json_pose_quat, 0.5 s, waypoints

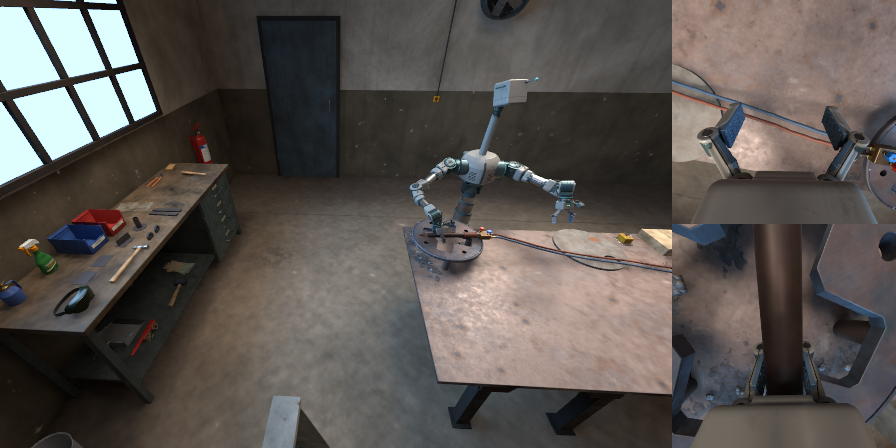R 586 -290 109, 8 45 -89, 98 11 15, 11. L 627 332 350, 41 11 -91, 25 -97 0, 96. Base. Camera 2122 -824 1333, -80 -11 -60, -13 99 0
{"right": {"position": [0.586, -0.290, 0.109], "rotation": [0.118, -0.634, -0.737, -0.202], "gripper": 0.011}, "left": {"position": [0.627, 0.332, 0.350], "rotation": [0.028, -0.968, -0.125, -0.214], "gripper": 0.096}, "base": [0.000, 0.000, 0.000]}

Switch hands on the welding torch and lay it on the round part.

{"right": {"position": [0.584, -0.291, 0.103], "rotation": [0.148, -0.627, -0.732, -0.223], "gripper": 0.000}, "left": {"rotation": [0.027, -0.968, -0.125, -0.215]}}
